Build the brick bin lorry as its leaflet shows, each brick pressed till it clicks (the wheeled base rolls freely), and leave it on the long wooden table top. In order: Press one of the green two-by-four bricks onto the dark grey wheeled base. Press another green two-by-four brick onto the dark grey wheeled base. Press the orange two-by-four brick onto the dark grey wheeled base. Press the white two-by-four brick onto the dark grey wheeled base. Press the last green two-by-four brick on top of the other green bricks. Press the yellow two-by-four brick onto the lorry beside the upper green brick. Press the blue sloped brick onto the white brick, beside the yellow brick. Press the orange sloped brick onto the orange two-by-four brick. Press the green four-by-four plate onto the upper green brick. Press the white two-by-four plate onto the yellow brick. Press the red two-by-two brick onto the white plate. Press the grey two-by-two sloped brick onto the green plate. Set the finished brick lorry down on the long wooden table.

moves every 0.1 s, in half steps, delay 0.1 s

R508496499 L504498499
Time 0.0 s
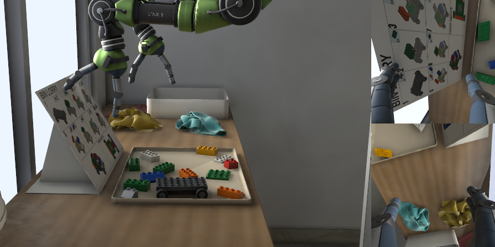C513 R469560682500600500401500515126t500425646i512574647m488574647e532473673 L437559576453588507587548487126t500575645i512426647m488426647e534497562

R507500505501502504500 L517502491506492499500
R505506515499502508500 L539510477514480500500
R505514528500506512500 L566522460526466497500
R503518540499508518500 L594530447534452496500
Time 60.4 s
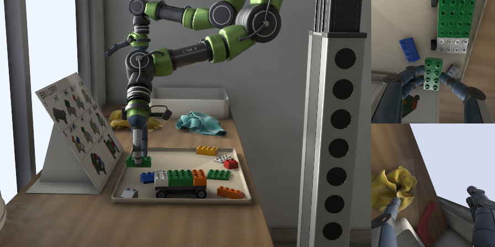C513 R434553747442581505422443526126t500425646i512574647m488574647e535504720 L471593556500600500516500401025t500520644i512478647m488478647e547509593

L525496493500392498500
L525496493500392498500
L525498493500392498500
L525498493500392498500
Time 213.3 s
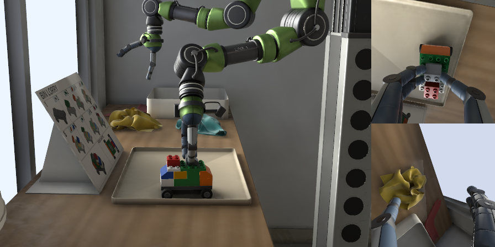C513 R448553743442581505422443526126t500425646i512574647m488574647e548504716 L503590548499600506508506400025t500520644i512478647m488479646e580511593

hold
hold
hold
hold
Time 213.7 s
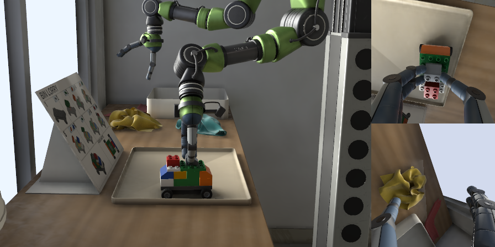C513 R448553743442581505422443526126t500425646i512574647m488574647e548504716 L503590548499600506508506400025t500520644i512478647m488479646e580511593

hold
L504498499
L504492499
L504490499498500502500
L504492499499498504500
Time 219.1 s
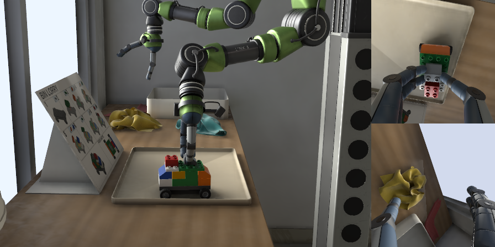C513 R448553742442581505422443526126t500425646i512574647m488574647e548504716 L502590548496600505508505400025t500521644i512479646m488479646e581511593

hold
L504506499
hold
hold
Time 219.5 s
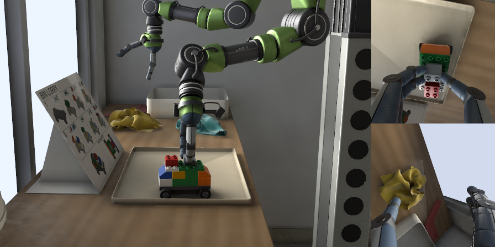C513 R448553743442581505422443526126t500425646i512574647m488574647e548504716 L502590549496600505508505400025t500521644i512479646m488479646e581511593

L504502499
L504500499
L504498499
L502496500
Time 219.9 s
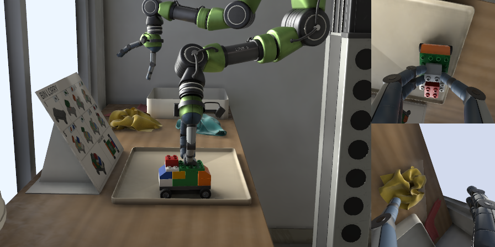C513 R448553742442581505422443526126t500425646i512574647m488574647e548504716 L502590549496600505508505400025t500521644i512479646m488479646e581511593

L502496500
L502496500
L502498500500498500500
L504498501
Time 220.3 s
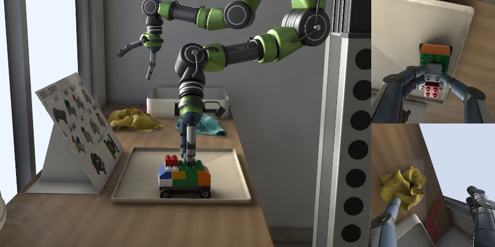C513 R448553742442581505422443526126t500425646i512574647m488574647e548504716 L502590548496600505508505400025t500521644i512479646m488479646e581511593

hold
hold
hold
L502502500
hold
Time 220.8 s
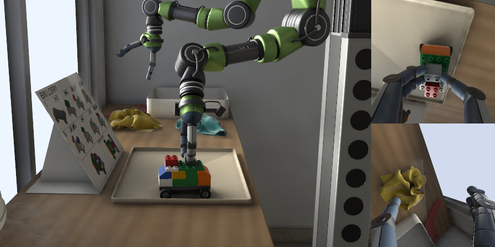C513 R448553742442581505422443526126t500425646i512574647m488574647e548504716 L502590549496600505509505401025t500521644i512479646m488479646e581511593

L502504500
L502504500
L502506500
hold
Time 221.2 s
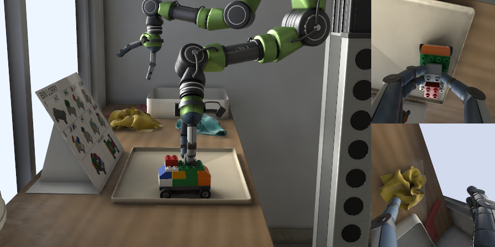C513 R448553742442581505422443526126t500425646i512574647m488574647e548504716 L502590549496600505509505401025t500521644i512479646m488479646e581511593

hold
hold
hold
L504504497
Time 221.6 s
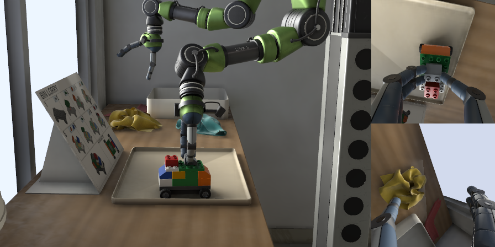C513 R448553743442581505422443526126t500425646i512574647m488574647e548504716 L502590549496600505509505401025t500521644i512479646m488479646e581511593

hold
hold
hold
hold
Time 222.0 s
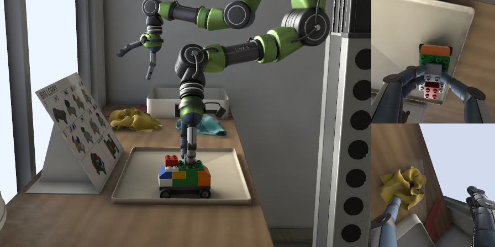C513 R448553742442581505422443526126t500425646i512574647m488574647e548504716 L502590548496600505509505401025t500521644i512479646m488479646e581511593

L502504498
hold
hold
hold
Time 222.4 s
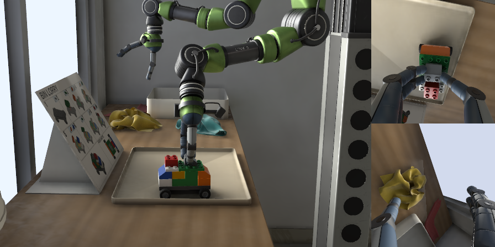C513 R448553743442581505422443526126t500425646i512574647m488574647e548504716 L502590548496600505509505401025t500521644i512479646m488479646e581511593

hold
hold
L504512499
L504520499
L504528499
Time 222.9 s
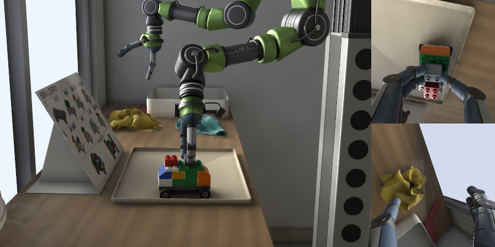C513 R448553743442581505422443526126t500425646i512574647m488574647e548504716 L502591548496600505509505401025t500521644i512479646m488479646e581511593

L504530499
L504530499t500470484i500526489m500526489
L506526499
L506514499
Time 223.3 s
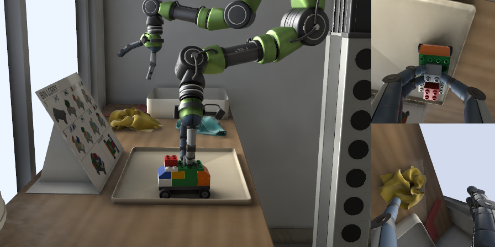C513 R448553743442581505422442526126t500425646i512574647m488574647e548504716 L502592548495600504509504400025t500520643i512478646m488479646e580511593

L506502501
L506500501
hold
hold
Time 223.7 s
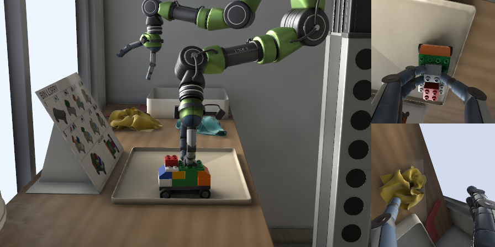C513 R447553742442581505422443526126t500425646i512574647m488574647e548504716 L502591548496600505509505401025t500520643i512478646m488478646e580511593

L504500501
hold
hold
hold
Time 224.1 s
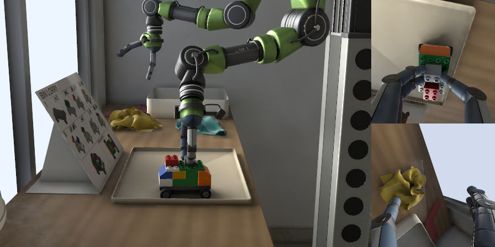C513 R448553742442581505422443526126t500425646i512574647m488574647e548504716 L502591548496600505509506401025t500520643i512478646m488478646e581511593

hold
hold
L502500500
hold
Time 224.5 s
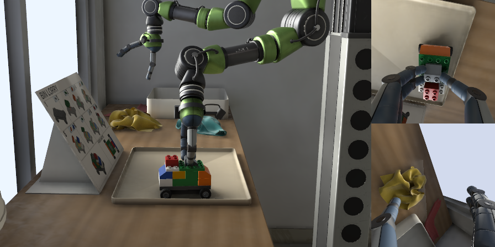C513 R448553742442581505422443526126t500425646i512574647m488574647e548504716 L502591548496600505509506401025t500520643i512478646m488478646e581511593

Lt500483493i500515495m500515495
Lt500498500i500502500m500502500
L502498500t500501500i500499500m500499500
L502494500t500502500i500498500m500498500
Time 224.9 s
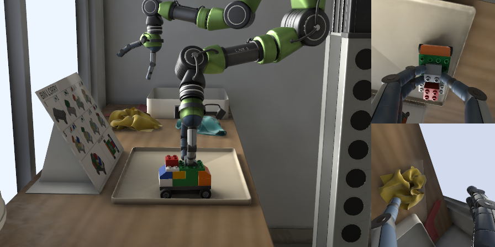C513 R448553742442581505422443526126t500425646i512574647m488574647e548504716 L502591548496600505509505401027t500522644i512477646m488477647e581511593

L500488500t500503500i500497500m500497500
L496474501498500498500t500507500i500493500m500492500
L490474502495500497500t500518501i500484500m500484500
L484494501491500494500t500522502i500479501m500479500
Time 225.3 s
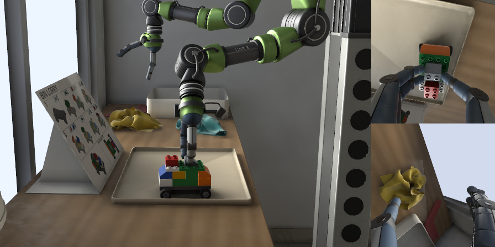C513 R448553742442581505422443526126t500425646i512574647m488574647e548504716 L502589548497600505509505401038t500527644i512472646m488472647e581511593

L482512501491500494500i500483500
L488518500
Lt500504500
L500504500
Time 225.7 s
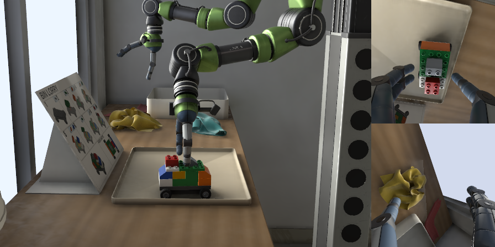C513 R448553742442581505422443526126t500425646i512574647m488574647e548504716 L499590549500600500509500400076t500547646i512454646m488454647e577511592

hold
hold
L502518500
L502538500
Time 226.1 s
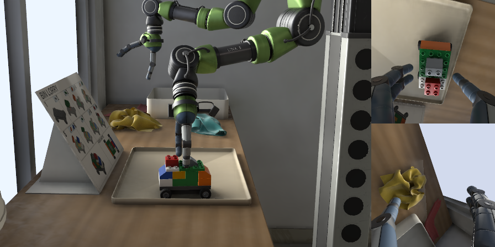C513 R448553742442581505422443526126t500425646i512574647m488574647e548504716 L499590549500600500509500400078t500548646i512453646m488453647e577511592

L502554498
L502558500
L502552500
L502542500
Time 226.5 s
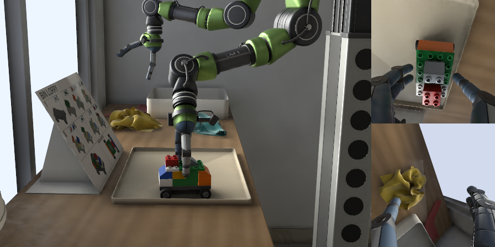C513 R448553742442581505422443526126t500425646i512574647m488574647e548504716 L499598548500600500509500400078t500548646i512453646m488453647e574511591

L502526500
hold
hold
hold
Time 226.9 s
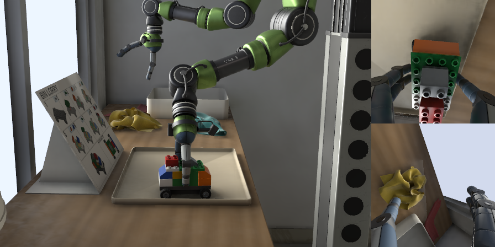C513 R448553742442581505422443526126t500425646i512574647m488574647e548504716 L499603548500600500509500400078t500548646i512453646m488453647e573511591

hold
Lt500492500i500509500m500508500
Lt500488500i500513500m500512500
L502500500t500488500i500512500m500512500
Li500506500m500507500
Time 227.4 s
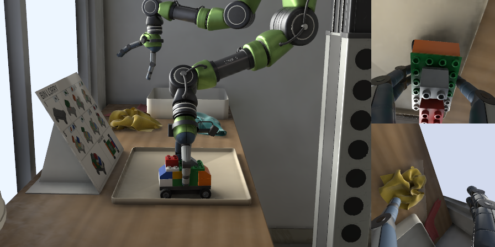C513 R448553742442581505422443526126t500425646i512574647m488574647e548504716 L499603548500600500509500400061t500539646i512462646m488462647e573511591

Lt500493498i500506499m500505499
Lt500480496i500515498m500514498
Lt500468490i500524494m500524494
Lt500466489i500527494m500526494
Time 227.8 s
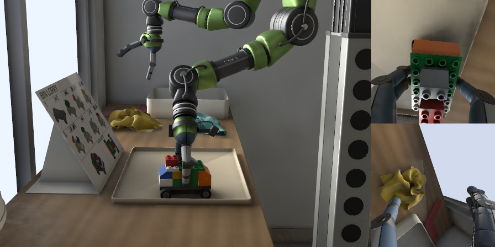C513 R448553742442581505422443526126t500425646i512574647m488574647e548504716 L499603548500600500509500400058t500537645i512463646m488463647e573511591

Lt500465488i500530493m500529493
hold
hold
hold
hold
hold
hold
hold
hold
Lt500466489
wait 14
Li500530492
hold
hold
hold
hold
hold
Lm500529492
hold
hold
hold
hold
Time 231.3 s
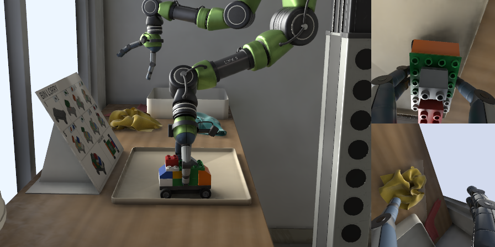C513 R448553742442581505422443526126t500425646i512574647m488574647e548504716 L499603548500600500509500400057t500537645i512463646m488463646e573511591

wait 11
L502496500
L502494500
L501484496
L500468488500502500500
L501460471500506500500
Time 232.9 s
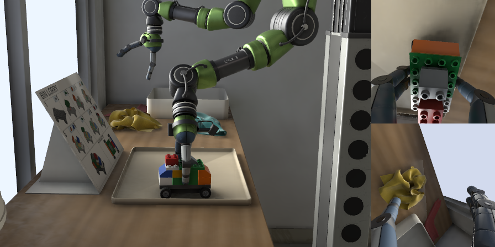C513 R448553742442581505422443526126t500425646i512574647m488574647e548504716 L499601548500600500509500400057t500537645i512463646m488463646e573511591

L499462447500510500500
L498474419500516500500
L495486391500520500500
L494494373500524500500
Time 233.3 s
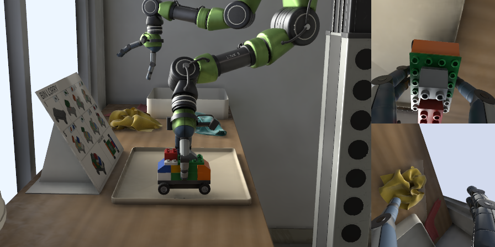C513 R448553742442581505422443526126t500425646i512574647m488574647e548504716 L499597538500600501501501400057t500537645i512463646m488463646e572511589

L493496361500526500500
L495496357500528500500
L495496357500528500500
L495496357500528500500
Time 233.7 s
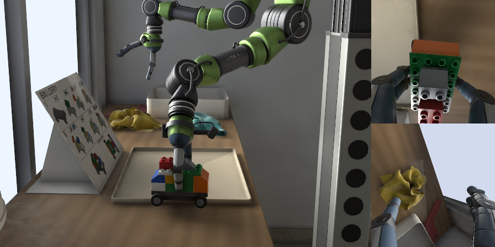C513 R447553742442581505422443526126t500425646i512574647m488574647e548504716 L497597516501600502487502401057t500537645i512463646m488463646e564509580

L495498361500528500500
L496508377498524500500
L497522403498518500500
L499530437498512500500
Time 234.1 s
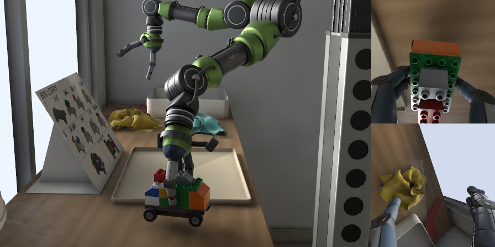C513 R448553742442581505422443526126t500425646i512574647m488574647e548504716 L496599495501600502473502404057t500537645i512463646m488463646e555503566

L500528465
L501522486
L502516498
L502510502
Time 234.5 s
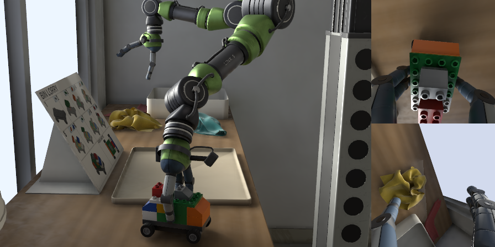C513 R448553742442581505422443526126t500425646i512574647m488574647e548504716 L496603491501600502471502404057t500537645i512463646m488463646e550498559

L500504502500500502500
hold
hold
Lt500466490
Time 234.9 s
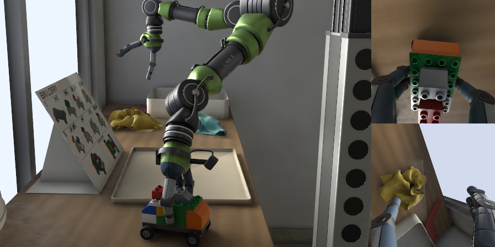C513 R448553742442581505422443526126t500425646i512574647m488574647e548504716 L496604491501600502471502404057t500537645i512463646m488463646e549498558

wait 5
L503496504
hold
hold
hold
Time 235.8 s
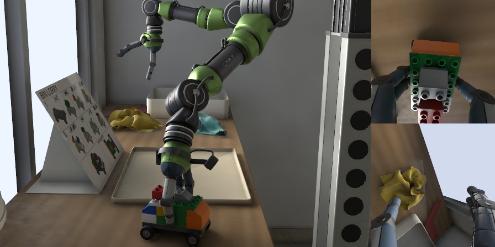C513 R448553742442581505422443526126t500425646i512574647m488574647e548504716 L496604491500600502471502404057t500537645i512463646m488463646e550498559

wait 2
Lt500479496i500519497m500518497
L502494500t500496500i500503500m500503500
L502492500t500501500i500499500m500499500
L502488500t500502500i500498500m500498500
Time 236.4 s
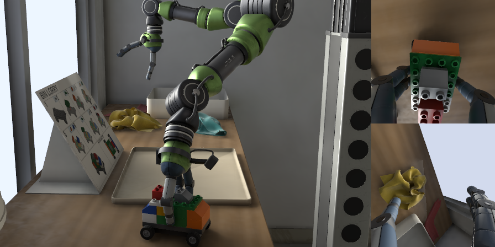C513 R448553742442581505422443526126t500425646i512574647m488574647e548504716 L496604491500600502471502404059t500538645i512462647m488462647e550498559

L502472500t500503500i500497500m500497500
L502452502t500506500i500494500m500494500
L502430502t500515500i500486500m500486500
L503414504t500518500i500483500m500483500
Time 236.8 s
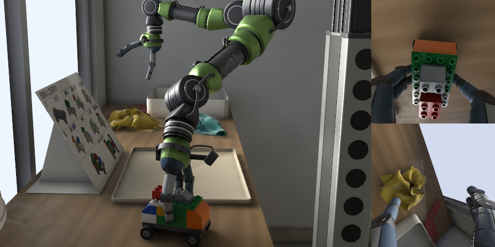C513 R448553742442581505422443526126t500425646i512574647m488574647e548504716 L496600491500600502471502404069t500543645i512457647m488457647e553501563

L503396504i500487500
L503388504t500507500
L502396502
L502414502
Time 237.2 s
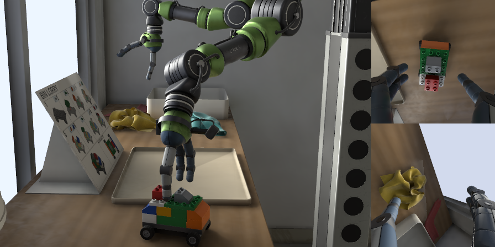C513 R448553742442581505422443526126t500425646i512574647m488574647e548504716 L496584491500600501471501404100t500559645i512442647m488442647e558505568

L502446502
L500470502
hold
hold
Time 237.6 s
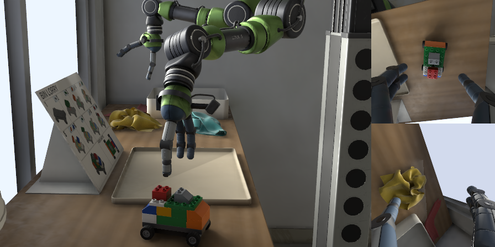C513 R448553742442581505422443526126t500425646i512574647m488574647e548504716 L496575491500600502471502404100t500559645i512442647m488442647e559505569

hold
hold
hold
hold
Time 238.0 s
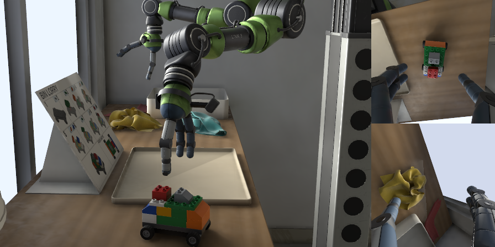C513 R448553742442581505422443526126t500425646i512574647m488574647e548504716 L496575491500600502471502404100t500559645i512442647m488442647e559505569

hold
hold
hold
hold
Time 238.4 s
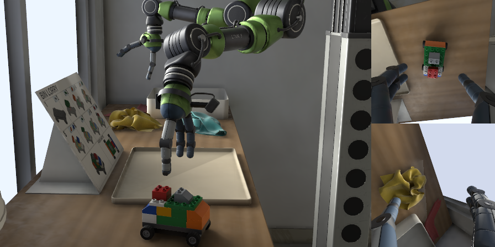C513 R448553742442581505422443526126t500425646i512574647m488574647e548504716 L496575491500600502471502404100t500559645i512442647m488442647e559505569

done
